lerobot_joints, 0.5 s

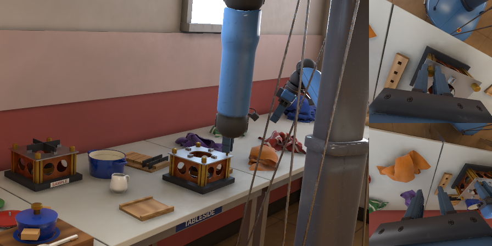R joints 12 -9 129 21 -104 -46, 417 -211 228, 32 28 -91, -67 74 0, 34. L joints -33 0 106 0 -106 70, 376 24 133, 0 0 -100, -60 80 0, 17. Torso joints 781. Base. Camera -1047 978 613, 86 -46 -23, -46 -89 7
{"right_j1.pos": 12.3, "right_j2.pos": -8.9, "right_j3.pos": 129.5, "right_j4.pos": 20.5, "right_j5.pos": -104.3, "right_j6.pos": -46.2, "right_grip.pos": 36, "left_j1.pos": -32.9, "left_j2.pos": 0.0, "left_j3.pos": 106.2, "left_j4.pos": 0.0, "left_j5.pos": -106.4, "left_j6.pos": 69.6, "left_grip.pos": 18, "t1.pos": 781.3, "forward.pos": 0.0, "left.pos": 0.0, "turn_left.pos": 0.0}

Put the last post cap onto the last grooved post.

{"right_j1.pos": 12.2, "right_j2.pos": -8.9, "right_j3.pos": 129.5, "right_j4.pos": 20.5, "right_j5.pos": -104.3, "right_j6.pos": -46.1, "right_grip.pos": 36, "left_j1.pos": -32.8, "left_j2.pos": -0.3, "left_j3.pos": 105.0, "left_j4.pos": 0.0, "left_j5.pos": -104.7, "left_j6.pos": 69.6, "left_grip.pos": 0, "t1.pos": 781.3, "forward.pos": 0.0, "left.pos": 0.0, "turn_left.pos": 0.0}
